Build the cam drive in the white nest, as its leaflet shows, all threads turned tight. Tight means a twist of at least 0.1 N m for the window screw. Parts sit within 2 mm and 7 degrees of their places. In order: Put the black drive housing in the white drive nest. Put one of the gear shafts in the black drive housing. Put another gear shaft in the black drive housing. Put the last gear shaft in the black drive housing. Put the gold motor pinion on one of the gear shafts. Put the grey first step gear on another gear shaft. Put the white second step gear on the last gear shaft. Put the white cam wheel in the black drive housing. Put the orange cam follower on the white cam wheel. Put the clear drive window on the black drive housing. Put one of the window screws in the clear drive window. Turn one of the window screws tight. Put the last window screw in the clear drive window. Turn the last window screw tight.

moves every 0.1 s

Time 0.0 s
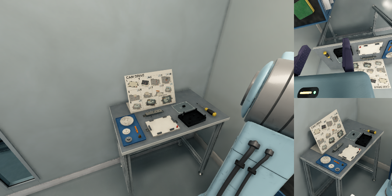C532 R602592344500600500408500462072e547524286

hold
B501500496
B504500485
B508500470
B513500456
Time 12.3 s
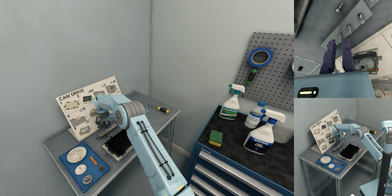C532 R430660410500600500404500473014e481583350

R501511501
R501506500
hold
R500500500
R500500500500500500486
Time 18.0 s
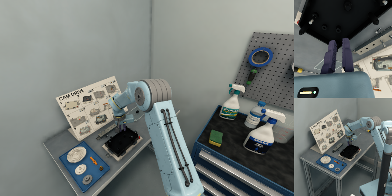C532 R456650394500600500404500472013e502553340

R453500516
R454500516500499500500
R453501517
R454505517500499500500
R458509515
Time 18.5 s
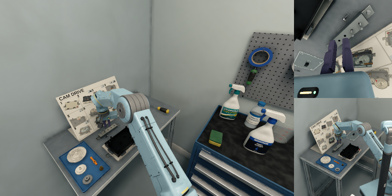C532 R431651403501600500405501470013e484570345

R472515510
R488517504
R498511502
hold
R500500500
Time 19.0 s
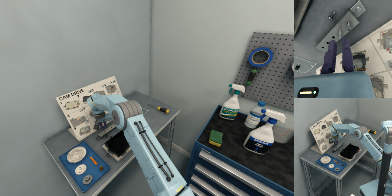C532 R425656405501600500405501470013e478580347

hold
R500501500
R501507500
R502513500
R502515500
R502513500
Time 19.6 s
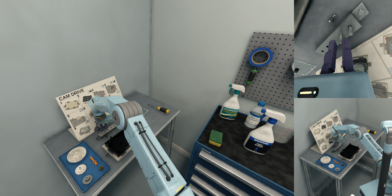C532 R426660405500600500405501470013e478581348

R501507500
R500502500
hold
R500500500500500500487
hold
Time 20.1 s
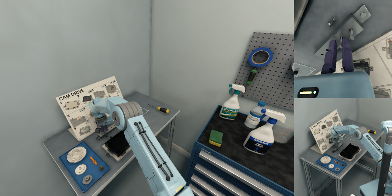C532 R426663405500600500405501470012e478582349

hold
hold
hold
hold
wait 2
R500495500
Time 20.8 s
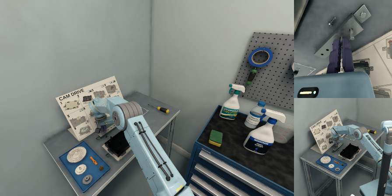C532 R426662405501600500405501470004e478582349

R500490500
R500487500
R500486500
R500480500
R503473499
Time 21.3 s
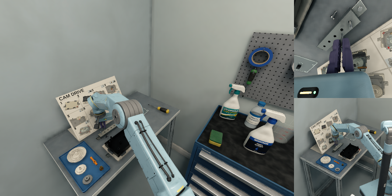C532 R426653405500600500405500470004e479579347

R517475495
R534482492e529466495
R547490489
R552496488
R553499487
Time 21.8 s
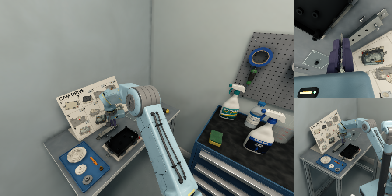C532 R448647400500600500405500470004e494561344

R553501487
R551507488
R545514489500499499500
R529521493
R511522498
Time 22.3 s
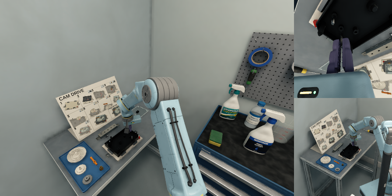C532 R469652394500600500405500470004e507552341

R502515500
R500505500
hold
hold
R500503501
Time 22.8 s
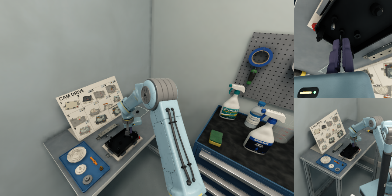C532 R470656394501600500405501470004e507554342

R500505501499500501500
R500505501
R501504500
hold
hold
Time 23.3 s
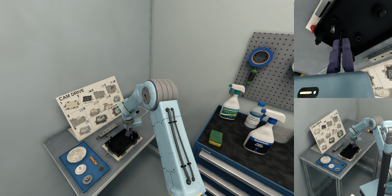C532 R470658394500600499405500470004e507555343

hold
R500502500
R500505501
R500505500
R500503500
R500502500
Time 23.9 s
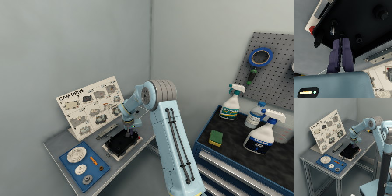C532 R470660395500600499405500470004e507556344

hold
hold
R500502500500500500510
R500502500500500500507
hold
hold
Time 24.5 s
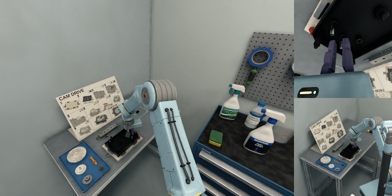C532 R470660394500600499405500470013e507556344

R500494500
R499485500
R493477501
R482475502
R469482503500499500500
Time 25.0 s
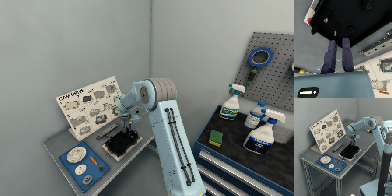C532 R465651395500600500405500470013e506553341

R459492504
R454499505500499499500
R452501505
R452500504500499500500
R452500505e473525506
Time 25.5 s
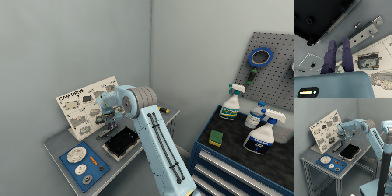C532 R439650398501600500405501468013e491562343

R452503505500499500500
R454507505
R465512503501499500500
R481517502
R494515501
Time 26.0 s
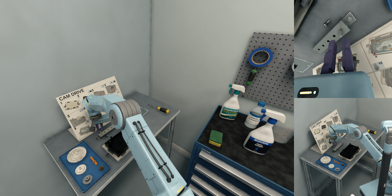C532 R422656399502600500406501466013e477577345

R499507501500500501500
hold
hold
hold
R501506500
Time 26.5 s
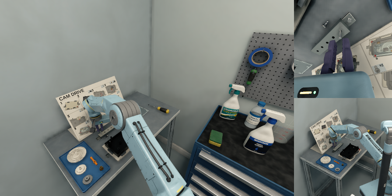C532 R421656400501600500406501466013e477578346

R502513500
R502516500
R501512500
R501506501
hold
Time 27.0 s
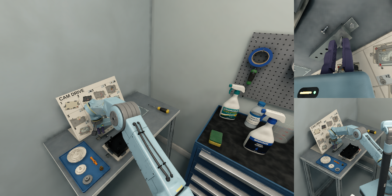C532 R422662400501600500406501466013e477581347

R500501500
R500500499500500500487
R500500500
hold
hold
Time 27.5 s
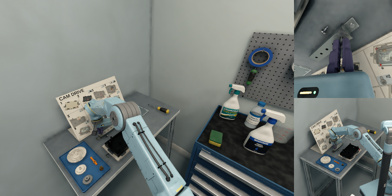C532 R422663400501600500406501466005e477581347

hold
hold
R500496500
R500491500
R500489500
R499488500
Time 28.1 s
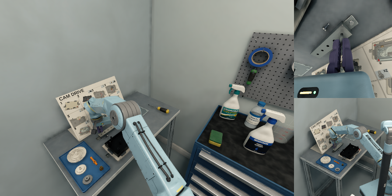C532 R422659400501600500406501466004e477579346

R499483500
R502476499
R511474498
R523476498
R536484496
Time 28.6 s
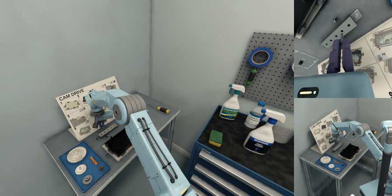C532 R427648399500600500406501466004e481571344

R546494494
R550500494
R550501494
R549506494e532481498
R544511495
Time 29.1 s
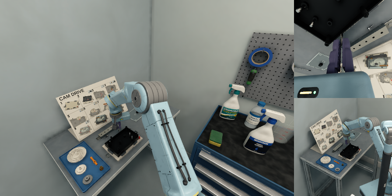C532 R456648396500600500406500466004e499556341

R528517497
R511519498
R503514499
hold
hold
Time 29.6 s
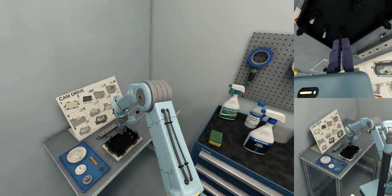C532 R461654395500600500406500466004e503556343

hold
R499502501
R499505501
R500506501
R500504500
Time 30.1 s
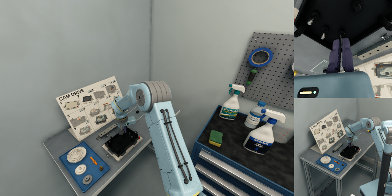C532 R461656395501600500406500466004e502557343

hold
hold
hold
R500505500
R500509500
R500509500
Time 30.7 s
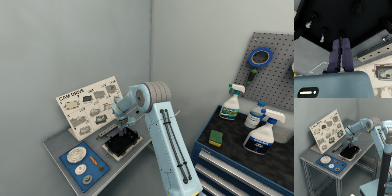C532 R461659395500600500406500466004e502558344

R500506500
hold
hold
R500501500500499499510
R500501500500499500507
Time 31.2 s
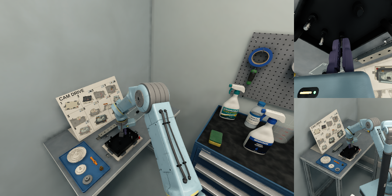C532 R461660395501600500406501466005e501559344

R500501500500500500500
hold
R500499500
R500490500
R498479498500500500512
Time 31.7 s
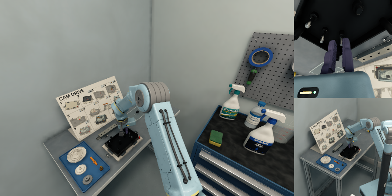C532 R461657395501600500406501466013e502558344

R493475487500497500500
R488478475500493500500
R484488463500490500500
R481496456500488500500
R479500454499487500500
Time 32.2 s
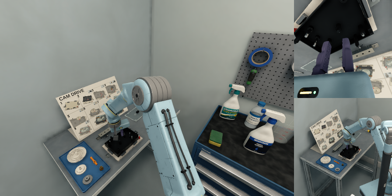C532 R454650380501600500412501453025e500549334

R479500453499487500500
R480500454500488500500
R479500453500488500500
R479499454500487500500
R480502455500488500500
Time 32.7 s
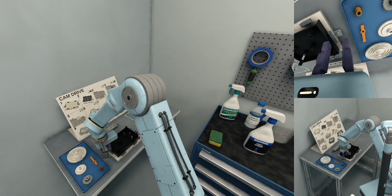C532 R443650355501600500425501434025e495543324

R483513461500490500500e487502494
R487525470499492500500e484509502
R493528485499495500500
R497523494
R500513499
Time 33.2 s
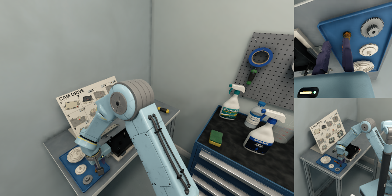C532 R437661342501600500434500425025e487547324

hold
R500500500
hold
R499500500500499500500
R497500499500494500500
R495500498500489500500
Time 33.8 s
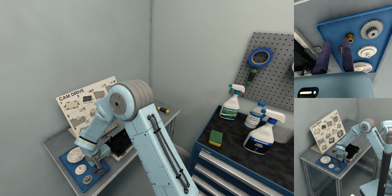C532 R436662341501600500439500421025e486548324

R494500497500485500500
R494500496500484500500
R493500496500484500500
R493500496500483500500
R494501496500484501500
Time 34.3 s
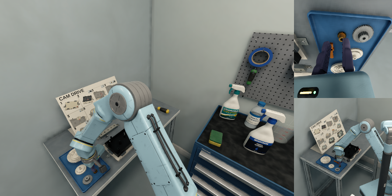C532 R433662339501600500465500406025e486549326

R495501497500487501500
R497500498500493500500
hold
hold
hold
R500506501500500500500
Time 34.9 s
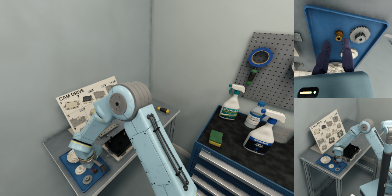C532 R432662339500600500474500403025e485550326

R501513502500499500500
R501514502
R500511501
R500506500
hold
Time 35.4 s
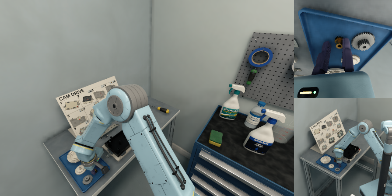C532 R432667339500600500475500403025e483553328

hold
R500500500500500500475
hold
hold
hold
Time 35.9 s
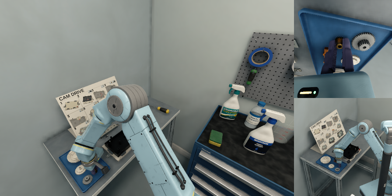C532 R432667339500600500475500403012e483553328

hold
hold
R500489500
R501476501
R505465506
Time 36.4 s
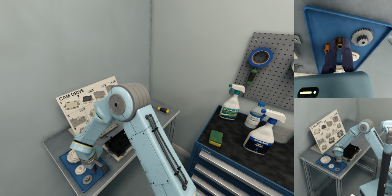C532 R432662339500600500475500403012e485550327

R510463512
R520474523
R529490532
R534499537e527500515
R534500537e526502516
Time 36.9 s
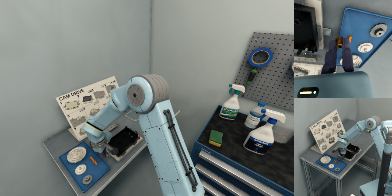C532 R442651351500600500475500403012e499545328

R533500537
R533500537
R534500538
R534500538
R534501537
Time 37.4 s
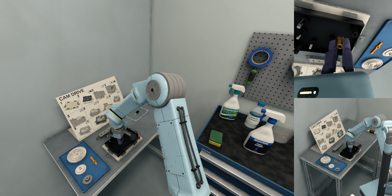C532 R462651373500600499475499403012e512547336

R531501535
R525503528
R517506519
R509505510
R503502504
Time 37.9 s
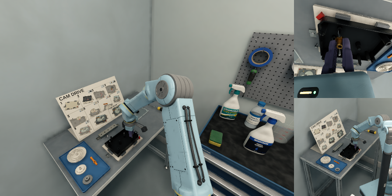C532 R474653386500600499475499403012e518550341

hold
hold
R500502500
R500504500
R499505500
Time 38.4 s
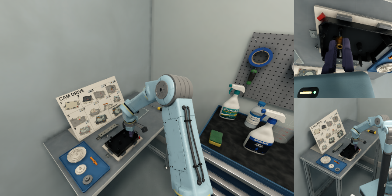C532 R474655387500600500475500403012e518551342

R499504500
hold
R500501499
hold
R500500500
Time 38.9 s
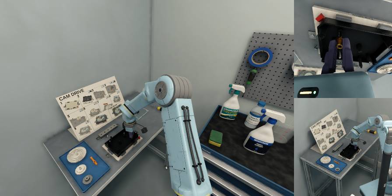C532 R474656386500600500475500403012e518551342

R500501500
R500505500
R500510500
R500513500
R500513500
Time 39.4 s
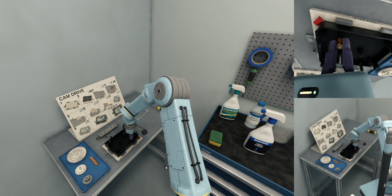C532 R474660386500600500475500403012e517553344

R500510500
R500508500
hold
hold
R499501500500500500510
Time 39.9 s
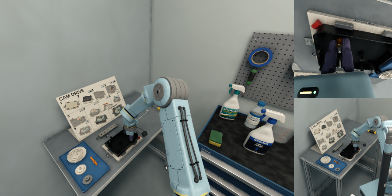C532 R474662386500600500475500403012e516555345

R499501500500500500505
hold
hold
R500499500
R500488500
